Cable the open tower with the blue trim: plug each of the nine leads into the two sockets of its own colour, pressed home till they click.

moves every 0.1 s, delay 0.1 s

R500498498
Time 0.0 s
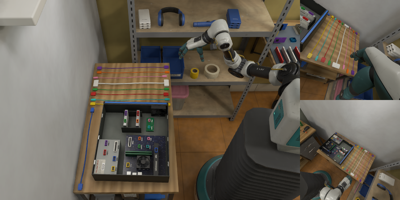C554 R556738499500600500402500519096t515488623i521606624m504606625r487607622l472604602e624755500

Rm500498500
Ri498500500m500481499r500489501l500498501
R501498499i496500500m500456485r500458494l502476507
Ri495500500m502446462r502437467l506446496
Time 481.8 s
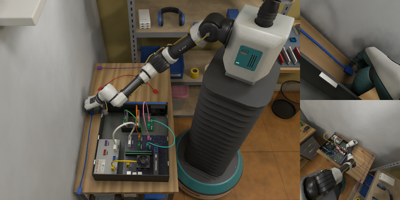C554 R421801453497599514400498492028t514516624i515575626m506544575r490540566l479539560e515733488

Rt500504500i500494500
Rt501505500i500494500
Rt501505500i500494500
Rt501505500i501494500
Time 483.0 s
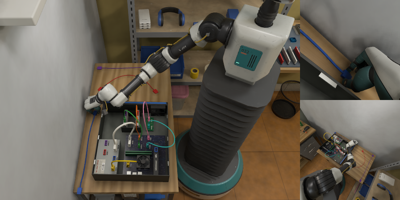C554 R421801453497599514400498492010t514525625i516557627m506544575r490540566l479539560e515733488

Rt502516496m500500497r500500497l501500497
Rm500500497r500500497
Ri501487495m500500497r500500497l501500498
Rm500500497r500500497l500500498
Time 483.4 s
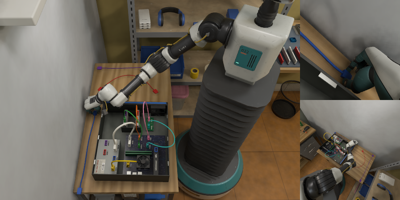C554 R421801453497599514400498492008t514527624i517556626m506544571r490540563l479539557e515733488

hold
Rm500500497r500501497l500500498
R501498500t503517496i503485495m500500497l500501498
R501496501t503519495i503484494m500500497r500501497l500501498
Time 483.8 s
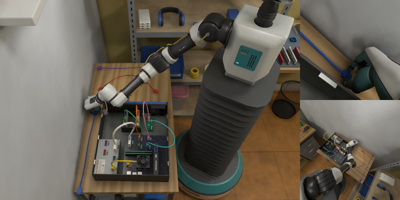C554 R421801453497599514400498492009t514527624i516556625m506544568r490540560l479539554e515733488

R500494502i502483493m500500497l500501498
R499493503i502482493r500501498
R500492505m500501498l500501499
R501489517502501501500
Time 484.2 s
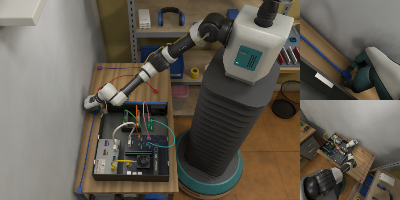C554 R420800454497599514400498492008t514527624i516557626m506544564r490541557l478541552e515732489

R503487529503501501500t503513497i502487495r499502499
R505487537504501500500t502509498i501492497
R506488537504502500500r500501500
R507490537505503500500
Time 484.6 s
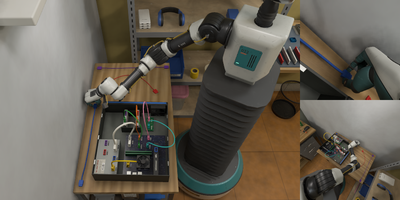C554 R421796464496598517400497493009t515527625i516557626m506545563r490543556l478542551e514728501

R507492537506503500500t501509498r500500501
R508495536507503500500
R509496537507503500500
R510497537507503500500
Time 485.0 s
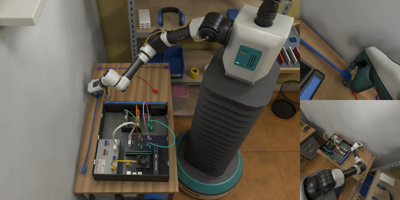C554 R423793480497597525400497497009t515527624i516557626m506545563r490543556l478542551e513719513

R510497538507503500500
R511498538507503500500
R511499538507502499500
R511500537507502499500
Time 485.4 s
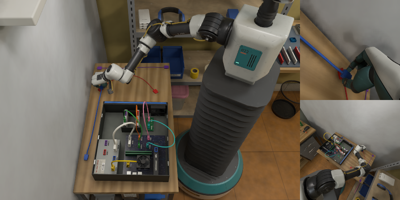C554 R427793496498594535400497501009t515527624i516557626m506545563r490543557l478542551e512710522

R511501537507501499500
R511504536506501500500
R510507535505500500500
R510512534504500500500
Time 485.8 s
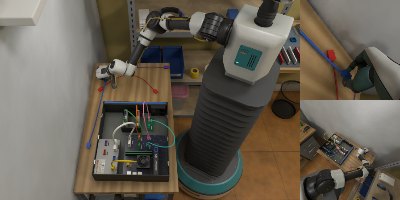C554 R431794512499590543400498502009t515527624i516557626m506545563r490543557l478542551e511702527

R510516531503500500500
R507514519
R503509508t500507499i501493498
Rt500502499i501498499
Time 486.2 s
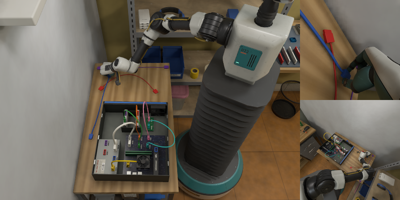C554 R434801525499589546400498503009t516527624i516557626m506545563r490543557l478542551e516706529

Rt501499500i500501500
Rt501497500i500503500
Rt501495500i499505500
Rt501491500i499514499m500498503r500500503l500499501
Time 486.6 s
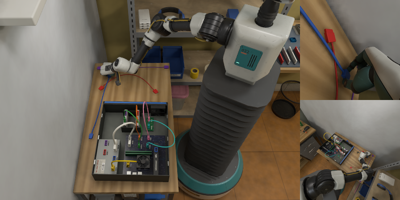C554 R434801525499588547400498502011t514526624i516558626m506545563r490543557l478542551e517708529

Rt501491500i499515499m500497505r500498506l501498505
R502500499t501491501m500499507r500499504l500499504
R503500499501501500500t502493501i500501501m500500506r500497504
R505499498504502500500i500497501m500501506r500498504l500500502
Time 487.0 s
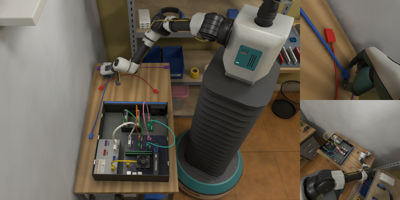C554 R433801525499588547400498502022t513521624i515573625m506542568r490542561l478540555e517708529

R506498497508504500500t503495501
R504498495512503500500t504496501i500498500
R502499494516502500500r500501501l500500502
R501500493517501499500t503500500
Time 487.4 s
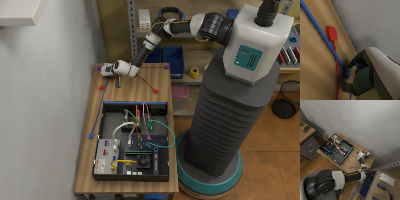C554 R435801525501583555400497506026t515516625i515571626m507543574r490540565l478540557e518713527

R501500493517501499500t502501500
R500500494518500499500t502502500l501500501
R500501495518500499500t501502500
R501501495515500499500t501503500l501499501
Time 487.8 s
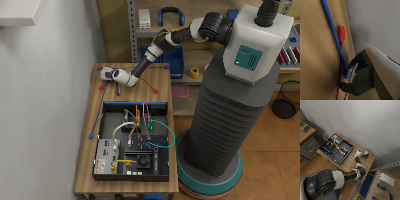C554 R435801524503568574400497506026t516516625i515570626m507543574r490540566l478540559e522726516

R501501496511500500500t500503500
R501500497506500500500
Rt501503499
Rt501502499
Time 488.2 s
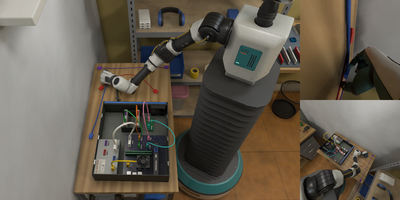C554 R435802523504555584400497506023t515518625i515570626m507543574r490540566l479539560e523733506

Rt501502499
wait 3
R500497498t500500501
hold
hold
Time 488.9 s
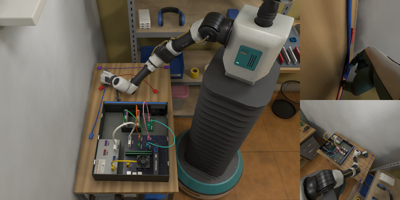C554 R435802523503555584400497506021t516520624i515570626m507543574r490540566l479539560e523733505

Rt500503500
hold
R501498500i500497499
R500500501t500508498i501491498m500500499r500500499l500500499
Rt499503499i500497499m499500500r500499500l500500499
Rt500508499i501493499m500500499r500500498l500500498
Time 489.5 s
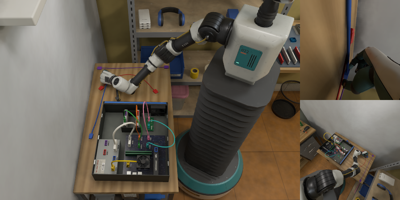C554 R435802523503555584400497506015t515525624i515567625m507543574r490540566l479539559e523733505

Rt501512497i501489497m500500497r500500497l500500497
Rt502514496i502487496l501500497
Rt501495502i499507502m500500502r500500502l500500502
Rt501493502i499509502m500500502r500500502l500500502
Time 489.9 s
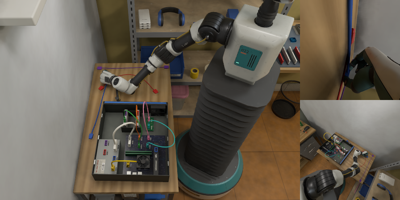C554 R434802523504555584400497506006t515531623i516561624m506543571r490540563l479539556e522733505

R501498500t500493502i498509502m500500502r500500502
R501499500t501504501i500497501m500500501r500500501l500500501
Rt501507500i500494500
Rt501508499i501491499
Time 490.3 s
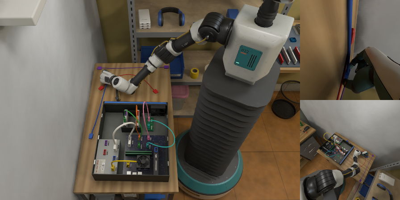C554 R434802523504555584400497506015t514526625i515569626m506543573r490540565l479539559e522733505

Rt502508499i501491499
Rt501502499i500497499
Rt502509497i501491497m500500499r500500499l500500499
Rt503516495i503485495m500500497r500500497l501500497
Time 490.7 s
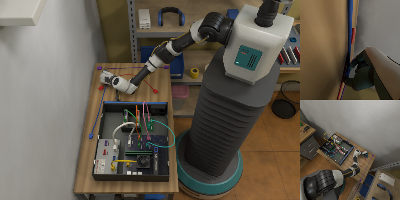C554 R434802523503555584400497506007t514531625i515563626m506543574r490540566l478539559e522733505

Rt502514496i502486496
Rt502515496i502485495m500500497r500500497l501501497
R501499499t503517495i503483494m500500497r500500497
Rt502511497i502488496m500500497r500500497l501501498
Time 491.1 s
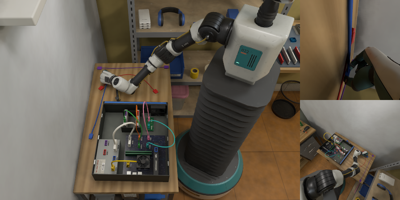C554 R434802523503555584400497506005t514533624i515562626m507543571r490540563l479539556e522733505

Rt502513496i502487496m500500497r500500497l500500498
Rt502515495i502485495m500500497r500500497l500500498
R501498499t503518494i503482494m500500497l500500498
R501496499i503481493m500500497r500501498l500501498
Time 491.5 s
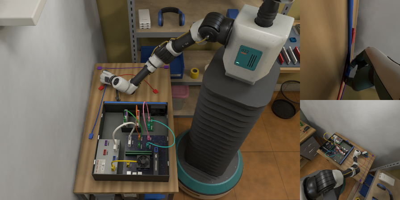C554 R434802523503555584400497506005t514533624i515562626m507544566r491540559l479540553e522733504

R501494499t503518494
R500490499501500500500t503515495i503484494m500501498l500501499
R501487499t502510497i502490497r499501499l500501499
R501484499t501508498i501492498m500501499
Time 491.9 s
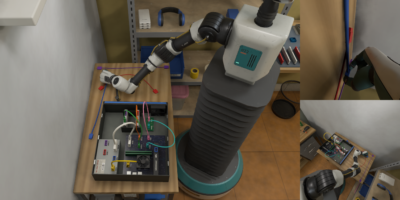C554 R434800523503554584400497506006t514532624i516562625m507544564r491541557l479541551e522733506

R501484500r499501499
R500489499r500502499
R501495499
hold
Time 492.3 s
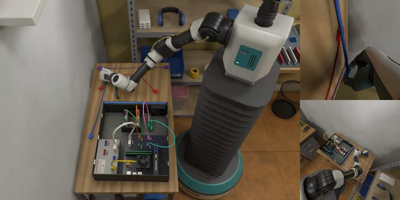C554 R434796523503554584400497506007t514532624i515562626m507545563r490543556l478542551e522730510

hold
R500497499
R498490498499500500500t501511497i502488497
R494480497498501500500t501512496i502488496
R491468493497501500500t501513496i502487496
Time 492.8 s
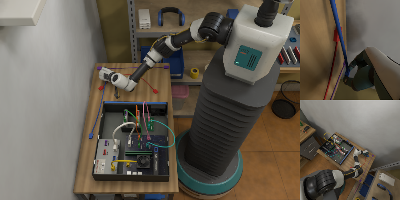C554 R434794523504555584400497506006t514532624i515562626m507545563r490543556l478542551e521729511

R491460486496501499500
R493459473495500499500
R494461461495501499500t501514496i502486496
R495463453495501499500t501513496i502488496
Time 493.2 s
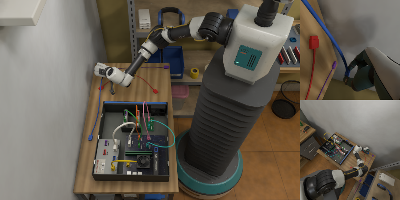C554 R430780515505560580400499507006t514532624i515562626m507545563r490543556l478542551e514718517

R495464452495502500500t502514496i503486495
R496464453494502500500t502512497i502487496
R497462454494502500500i502488496
R498461456494501501500t502513496
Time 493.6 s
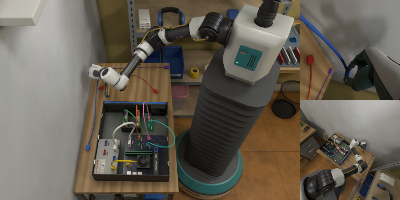C554 R428766496507566575400500509006t514532624i516562625m507545563r490543556l478542551e509716512

R499462456494502501500
R498466454494503501500
R498469451494503502500
R499469450495502501500t502514496i501486496
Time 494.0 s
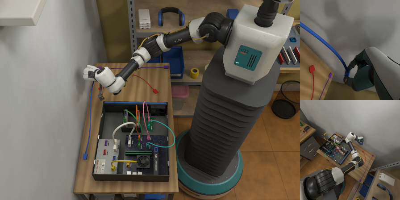C554 R427751477508573568401499512006t514532624i516562626m507545563r490543556l478542551e505719500

R501468451495502501500t502512496i501488496
R503466451495502500500
R505466452494502500500t502512497i502487496
R504468452493502501500
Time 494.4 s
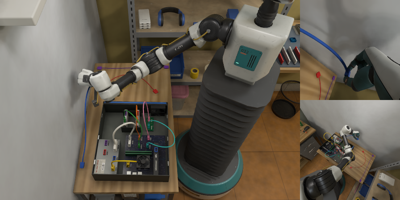C554 R428739456510578562401500515006t514532624i515562625m507545563r490543556l478542551e505724477

R502471451491503502500
R501472451490504502500
R502470452490504502500
R503469452490503502500
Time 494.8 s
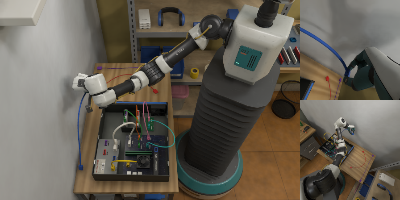C554 R429728436511585551402500520006t514532624i515562625m507545563r490543556l478542551e504719454

R505470453489503503500
R507474452486504505500
R508478451484506506500
R508482453483507505500
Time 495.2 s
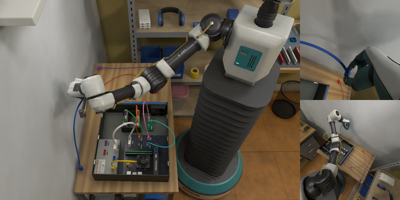C554 R430717415509593535403500525006t514532624i515562625m507545563r490543556l478542551e506709436

R508484458484507505500
R508487467487506504500
R506490477491504503500
R504493489495502501500
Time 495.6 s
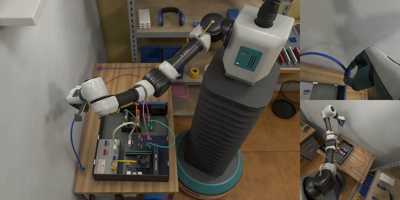C554 R433712398506599516406500534006t514532624i515562625m507545563r490543556l478542551e509703426

hold
R502498501
hold
hold
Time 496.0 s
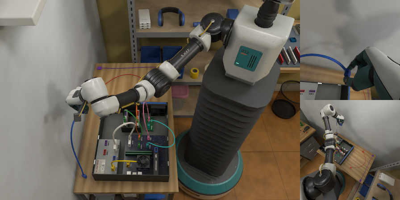C554 R433712396506599513406501535006t514532624i515562625m507545563r490543556l478542551e510701425

hold
R503498501
R503498502
hold
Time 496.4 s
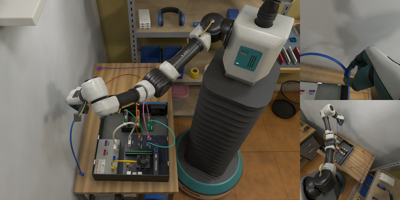C554 R434712396506599513406501535006t514532624i515562625m507545563r490543556l478542551e510701425

R502498501
hold
hold
hold
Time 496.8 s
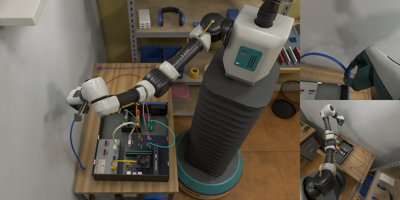C554 R434712396506599513406501535006t514532624i515562625m507545563r490543556l478542551e510702425

hold
hold
hold
hold
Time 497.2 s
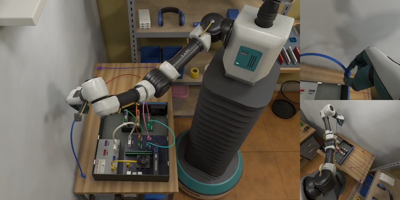C554 R434712396506599513406501535006t514532624i515562625m507545563r490543556l478542551e510702425

hold
hold
hold
hold
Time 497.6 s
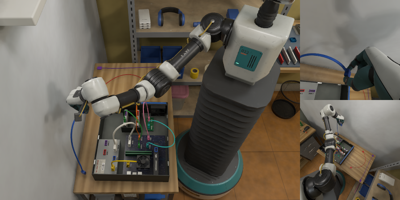C554 R434712396506599513406501535006t514532624i515562625m507545563r490543556l478542551e510702425

hold
hold
hold
hold
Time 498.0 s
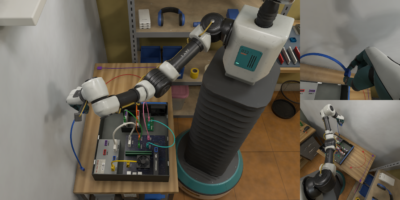C554 R434712396506599513406501535006t514532624i515562625m507545563r490543556l478542551e510702425

hold
hold
hold
hold
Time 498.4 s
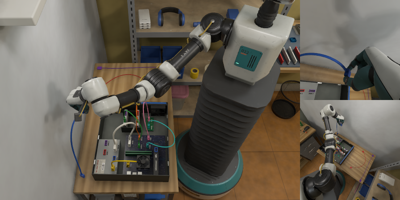C554 R434712396506599513406501535006t514532624i515562625m507545563r490543556l478542551e510702425

hold
hold
hold
hold
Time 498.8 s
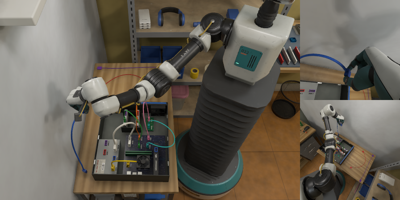C554 R434712396506599513406501535006t514532624i515562625m507545563r490543556l478542551e510702425

hold
hold
hold
hold
